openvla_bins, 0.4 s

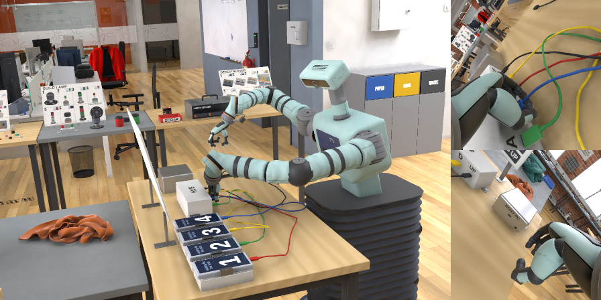R -29 -14 2079, 6 96 28, -96 13 -25, 14, tips 14 21 90, 14 58 91, 6 36 62. L -39 193 1735, 6 97 22, 27 20 -94, 0, tips 17 -34 89, 16 -43 91, 5 -37 55. Base. Camera 696, -5 -96 -28

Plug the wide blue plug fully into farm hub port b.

128 128 128 128 128 128 44 128 128 128 128 128 128 128 128 128 129 128 129 128 128 128 27 127 134 128 126 120 128 128 128 131 128 128 128
